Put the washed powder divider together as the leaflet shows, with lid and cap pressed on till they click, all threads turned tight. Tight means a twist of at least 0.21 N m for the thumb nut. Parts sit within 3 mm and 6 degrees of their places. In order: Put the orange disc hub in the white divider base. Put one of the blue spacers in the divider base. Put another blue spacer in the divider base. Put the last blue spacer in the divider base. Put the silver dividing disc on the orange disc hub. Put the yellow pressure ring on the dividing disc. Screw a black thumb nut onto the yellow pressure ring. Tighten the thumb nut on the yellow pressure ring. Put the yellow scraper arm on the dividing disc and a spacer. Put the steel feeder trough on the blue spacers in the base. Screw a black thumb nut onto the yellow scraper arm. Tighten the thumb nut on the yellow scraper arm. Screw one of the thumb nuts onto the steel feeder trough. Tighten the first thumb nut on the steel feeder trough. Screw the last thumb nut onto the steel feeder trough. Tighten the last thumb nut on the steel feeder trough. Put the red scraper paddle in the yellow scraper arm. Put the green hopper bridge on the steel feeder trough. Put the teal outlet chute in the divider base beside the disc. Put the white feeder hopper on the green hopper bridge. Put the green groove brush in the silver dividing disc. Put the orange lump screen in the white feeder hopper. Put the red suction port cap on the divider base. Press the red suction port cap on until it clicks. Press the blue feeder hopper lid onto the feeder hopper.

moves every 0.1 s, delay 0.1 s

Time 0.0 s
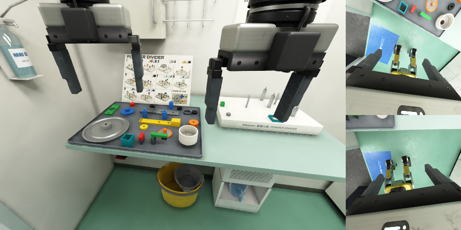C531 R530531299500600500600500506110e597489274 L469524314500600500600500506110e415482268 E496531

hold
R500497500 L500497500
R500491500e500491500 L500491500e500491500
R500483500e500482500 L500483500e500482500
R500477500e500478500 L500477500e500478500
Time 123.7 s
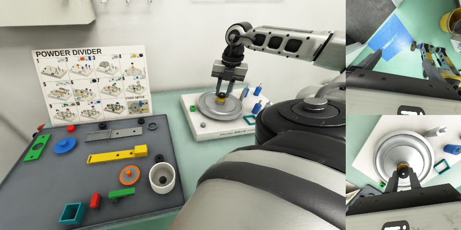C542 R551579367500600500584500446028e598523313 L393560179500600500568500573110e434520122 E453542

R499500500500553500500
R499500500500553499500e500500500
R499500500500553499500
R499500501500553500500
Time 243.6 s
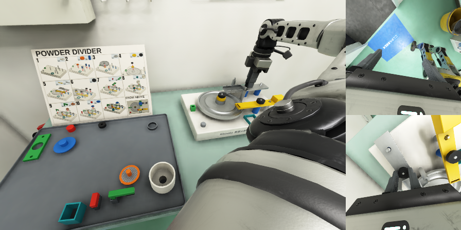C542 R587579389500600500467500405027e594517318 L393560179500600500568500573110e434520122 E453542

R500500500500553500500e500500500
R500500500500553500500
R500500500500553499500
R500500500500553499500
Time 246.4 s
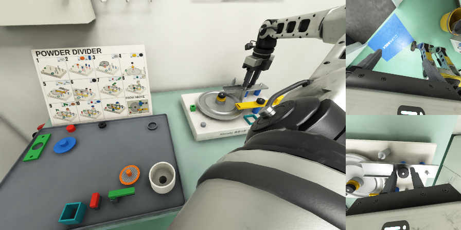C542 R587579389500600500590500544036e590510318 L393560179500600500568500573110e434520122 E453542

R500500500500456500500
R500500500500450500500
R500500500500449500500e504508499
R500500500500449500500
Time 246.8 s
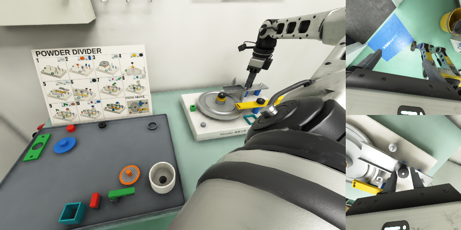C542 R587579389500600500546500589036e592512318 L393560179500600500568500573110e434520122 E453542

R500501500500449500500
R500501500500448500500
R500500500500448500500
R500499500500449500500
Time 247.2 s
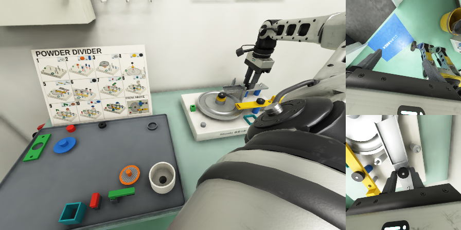C542 R587580389500600500470500595036e592514318 L393560179500600500568500573110e434520122 E453542

R500500500500449500500
R501500500500449500500
R501500500500449500500
R500500500500448500500e502506499
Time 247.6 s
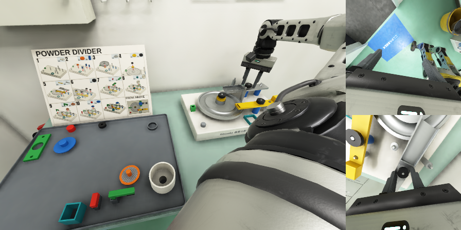C542 R588579389500600500412500547036e593515318 L393560179500600500568500573110e434520122 E453542

R499500500500448500500
R500500500500449500500
R500500500500449500500
R500500500500449500500
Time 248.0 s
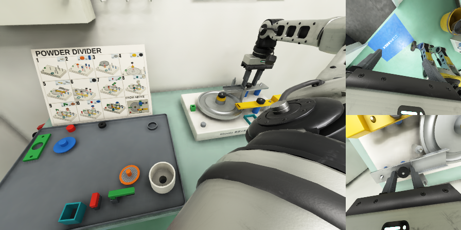C542 R587579389500600500404500472036e593517318 L393559179500600500568500573110e434520122 E453542

R500500500500449500500
R500500500500448500500
R500500500500448500500
R500500500500449500500
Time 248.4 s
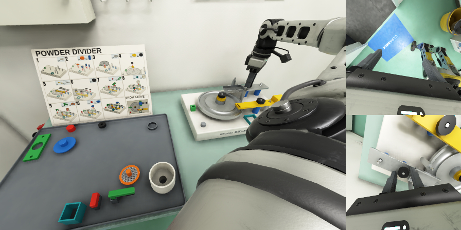C542 R587579389500600500443500418036e593517318 L393559179500600500568500573110e434520122 E453542

R500500500500449500500e502506500
R500500500500449500500
R500500500500448500500
R500500500499448500500
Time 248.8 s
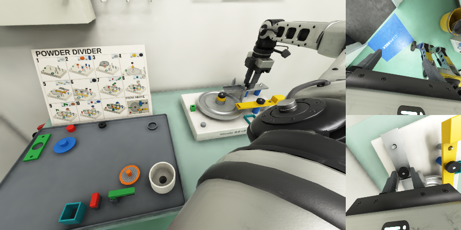C542 R587579389500600500517500401036e594519317 L393560179500600500568500573110e434520122 E453542

R500500500499449500500
R500500500500449500500
R500500500500455500500
R500500500500474500500
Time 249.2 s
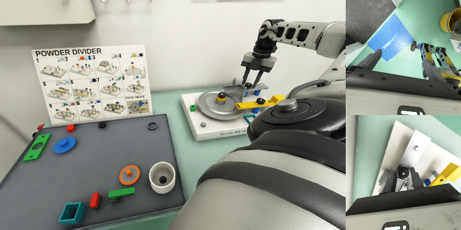C542 R587579389500600500586500449036e594519318 L393560179500600500568500573110e434520122 E453542

hold
hold
R500500500500501500480
hold
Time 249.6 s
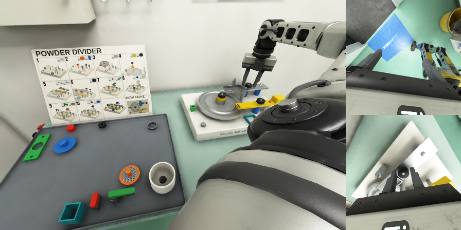C542 R587579389500600500592500462036e594519318 L393560179500600500568500573110e434520122 E453542

R500500500500500500500
hold
R500500500500507500500
R500500500500528500500
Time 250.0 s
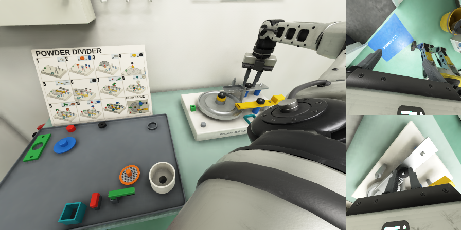C542 R587579389500600500592500460027e594519318 L393560179500600500568500573110e434520122 E453542

R500500500500547500500e500501500
R500500500500554500500
R500500500500555500500
R500500500500555500500
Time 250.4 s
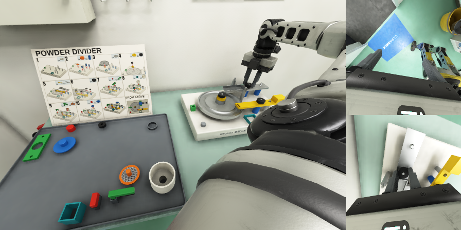C542 R587579389500600500546500411027e594519318 L393559179500600500568500573110e434520122 E453542

R500500500500555500500
R500500500500555500500
R500500500500556500500e500499500
R500500500500556500500
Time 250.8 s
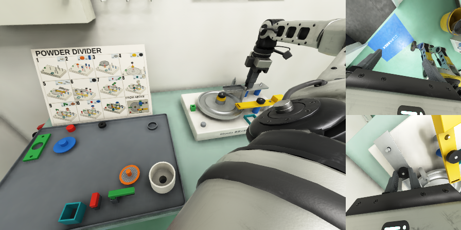C542 R587579389500600500476500403027e594517318 L393559179500600500568500573110e434520122 E453542

R500500500500555500500
R500500500500555499500
R500500500500555499500
R500500500500555500500e500500500
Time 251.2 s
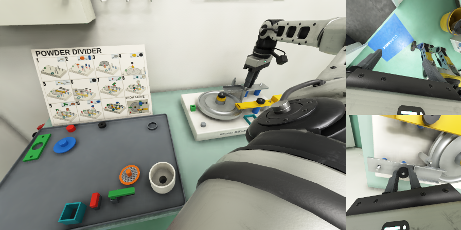C542 R587579389500600500407500462027e593516318 L393560179500600500568500573110e434520122 E453542

R500500500500555500500
R500500500500556499500
R500500500500556499500
R500500500500556500500
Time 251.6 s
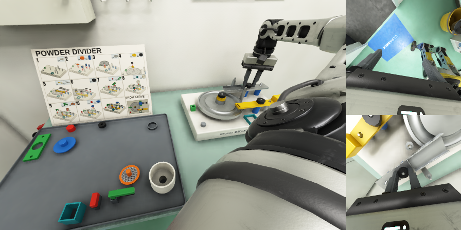C542 R587579389500600500410500543027e593515318 L393559179500600500568500573110e434520122 E453542

R500500500500556500500
R500500500500498500500
hold
hold
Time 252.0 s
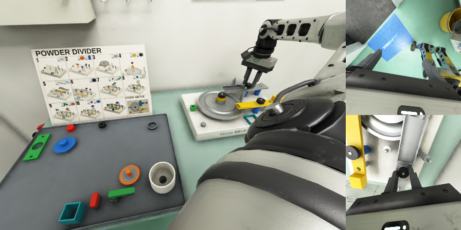C542 R587579389500600500426500567028e593514318 L393559179500600500568500573110e434520122 E453542

hold
hold
R500500500500510500500
R500500500500520500500
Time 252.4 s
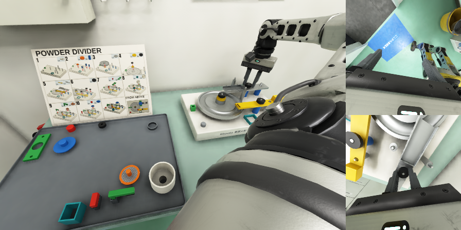C542 R587579389500600500428500569028e592514318 L393559179500600500568500573110e434520122 E453542

R500500500500525500500
R500500500500525500500
R500500500500524500500
R500500500500522500500
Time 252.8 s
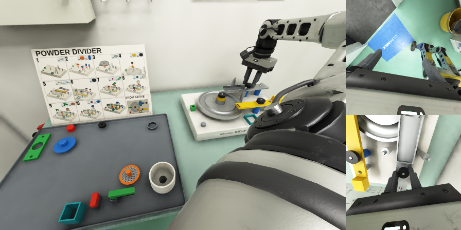C542 R587579389500600500456500590029e592513318 L393559179500600500568500573110e434520122 E453542

R500500500500517500500
R500500500500512500500
R500500500500507500500
hold
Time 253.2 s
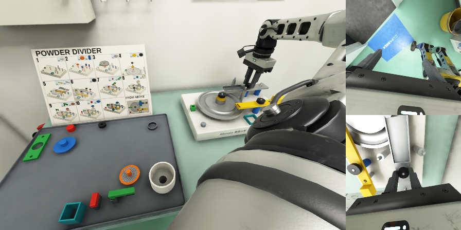C542 R587579389500600500473500596029e592512318 L393559179500600500568500573110e434520122 E453542

hold
R500500500500500500510
hold
R500499500
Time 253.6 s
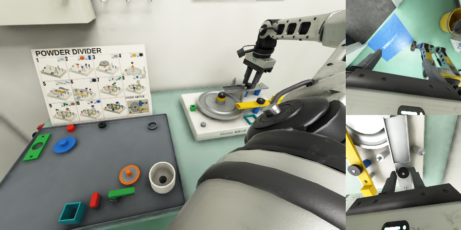C542 R587579389500600500474500596039e592512318 L393559179500600500568500573110e434520122 E453542

R499491500
R495483498500499500509e502498497
R487480495500496500500
R479481493500493500500
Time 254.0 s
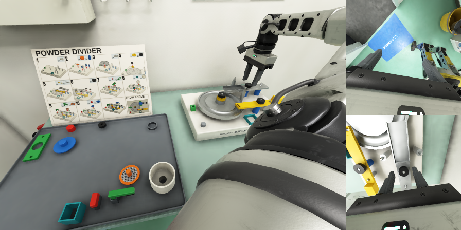C542 R584573388500600500471500596048e592511317 L393559179500600500568500573110e434520122 E453542

R476486491500490500500
R476492491500487500500
R477495492500484500500
R478497493499482500500
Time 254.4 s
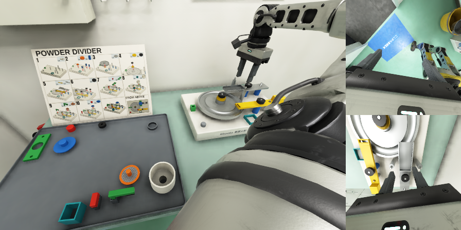C542 R574569384500600501453500588048e593508315 L393559179500600500568500573110e434520122 E453542

R480498493499482500500
R480499492500482500500
R480500492500481501500
R480500492500481501500
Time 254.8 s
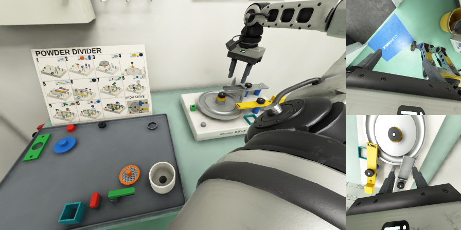C542 R565568381500600500430500572048e593508315 L393559179500600500568500573110e434520122 E453542

R479501492500482500500
R479502492500482500500
R480503492499481500500
R480502492500481500500
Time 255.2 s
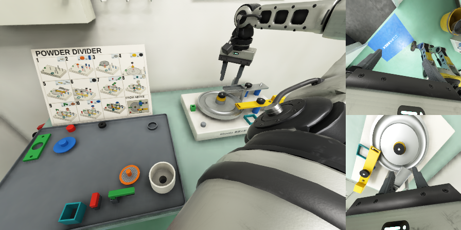C542 R556569378500600500413500549048e592509316 L393559179500600500568500573110e434520122 E453542

R480502492500481500500
R480502492500482501500
R480502492500482501500e499510506
R480502492500481500500e498511507
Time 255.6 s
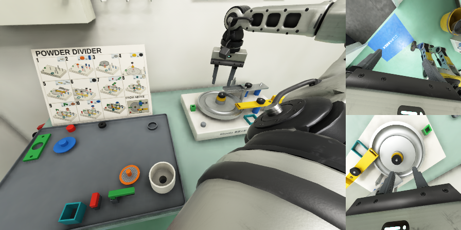C542 R547570374500600500403500523048e592512317 L393559179500600500568500573110e434520122 E453542

R480502492500481500500
R480502492500482500500
R479502492500482500500
R480503492499481500500
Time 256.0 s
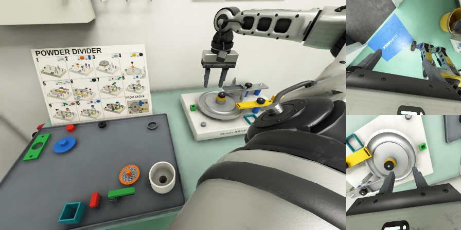C542 R539570371500600500400500498048e591515320 L393559179500600500568500573110e434520122 E453542

R480503492499481500500
R480504492500482500500
R480504492500482500500
R480504492500481501500
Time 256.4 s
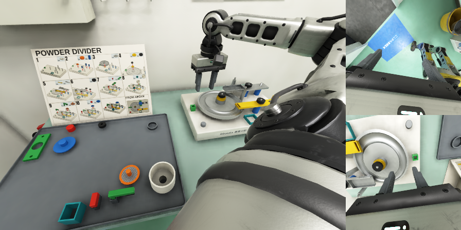C542 R529572367501600500406501466048e588522325 L393559179500600500568500573110e434520122 E453542

R480504492500481501500
R479504493500482500500
R479505493500482500500
R479505493500482500500
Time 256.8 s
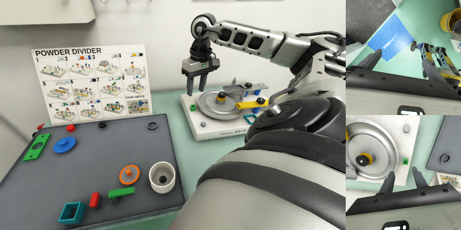C542 R520574364500600500419500441048e583532330 L393559179500600500568500573110e434520122 E453542

R480504492500481500500
R480504493500481500500
R480504493500482500500
R479504493500482500500e484513508
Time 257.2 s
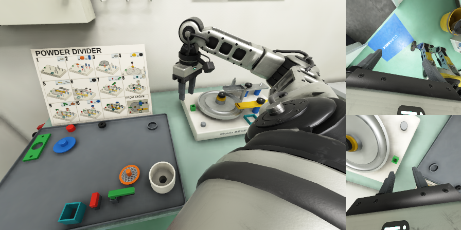C542 R511576361500600500439500421048e575543335 L393559179500600500568500573110e434520122 E453542

R479504493500481500500e484506508
R479504493500481500500e485501508
R480505493500482500500e485503507
R480504494500482500500e484503507
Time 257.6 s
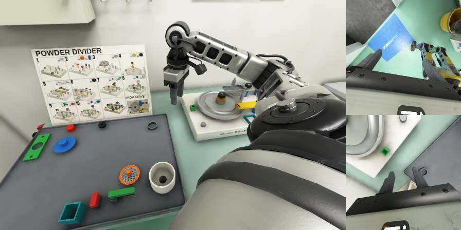C542 R502578358500600500464501407048e568545339 L393560179500600500568500573110e434520122 E453542

R479505494499481500500e484502507
R479504494499481501500e485502506
R479504494500482501500e483501506
R480504494500482500500e484498506
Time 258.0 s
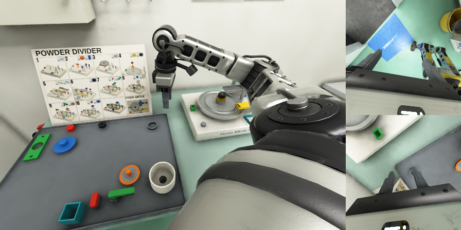C542 R493580355500600500492500400048e561546341 L393559179500600500568500573110e434520122 E453542

R480504494500481500500e484501505
R479504495500481500500e481502505
R479505495500482500500e482499505
R479504495500482501500e483498504
